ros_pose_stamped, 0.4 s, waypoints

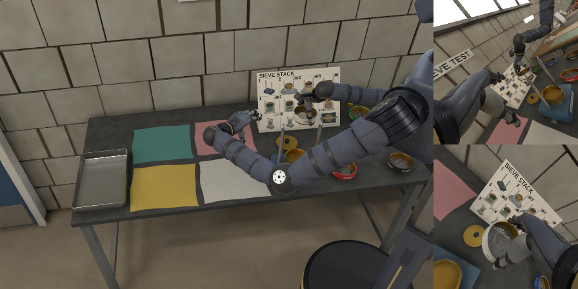R 520 -141 224, -1 0 -100, 82 -58 0, 96, tips 15 -11 123, 21 106 124, 4 105 125, -13 100 122, -28 100 105. L 553 205 331, 2 -57 -82, -3 82 -57, 96, tips 15 12 123, 21 -106 124, 4 -106 125, -13 -107 122, -28 -104 102. Base. Camera -143 1088 1324, 51 -51 -69, -73 -69 -3
right_pose: {position: {x: 0.5203, y: -0.1409, z: 0.2235}, orientation: {x: -0.888, y: -0.461, z: 0.002, w: 0.001}}
right_gripper: {position: 0.0960}
right_thumb: {thumb_x: 0.0145, thumb_y: -0.0111, thumb_z: 0.1232}
right_index: {index_x: 0.0212, index_y: 0.1055, index_z: 0.1238}
right_middle: {middle_x: 0.0038, middle_y: 0.1046, middle_z: 0.1251}
right_ring: {ring_x: -0.0126, ring_y: 0.1005, ring_z: 0.1221}
right_little: {little_x: -0.0283, little_y: 0.1001, little_z: 0.1047}
left_pose: {position: {x: 0.5526, y: 0.2052, z: 0.3311}, orientation: {x: -0.016, y: 0.953, z: -0.301, w: 0.005}}
left_gripper: {position: 0.0960}
left_thumb: {thumb_x: 0.0150, thumb_y: 0.0120, thumb_z: 0.1231}
left_index: {index_x: 0.0211, index_y: -0.1057, index_z: 0.1242}
left_middle: {middle_x: 0.0040, middle_y: -0.1062, middle_z: 0.1253}
left_ring: {ring_x: -0.0125, ring_y: -0.1069, ring_z: 0.1215}
left_little: {little_x: -0.0281, little_y: -0.1044, little_z: 0.1022}
base: {forward: 0.0000, left: 0.0000, turn_left: 0.000}

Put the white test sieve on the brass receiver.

right_pose: {position: {x: 0.5268, y: -0.0687, z: 0.2280}, orientation: {x: -0.887, y: -0.461, z: 0.001, w: 0.001}}
right_gripper: {position: 0.0866}
right_thumb: {thumb_x: 0.0141, thumb_y: 0.0270, thumb_z: 0.1262}
right_index: {index_x: 0.0202, index_y: 0.0847, index_z: 0.1278}
right_middle: {middle_x: 0.0044, middle_y: 0.0915, middle_z: 0.1255}
right_ring: {ring_x: -0.0118, ring_y: 0.0956, ring_z: 0.1228}
right_little: {little_x: -0.0283, little_y: 0.1001, little_z: 0.1049}
left_pose: {position: {x: 0.5523, y: 0.2051, z: 0.3313}, orientation: {x: -0.016, y: 0.953, z: -0.302, w: 0.005}}
